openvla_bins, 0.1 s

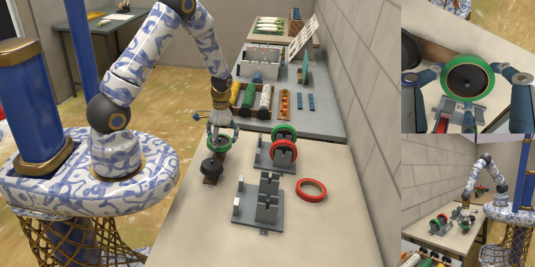R 73 29 1156, 1 84 54, 37 -50 78, 91, tips 0 -54 146, 46 26 146, -45 26 146. Base. Camera 1505, 1 -84 -54

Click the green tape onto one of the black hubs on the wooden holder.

128 132 131 128 128 128 136 128 128 128 128 128 128 128 128 128 128 128 128
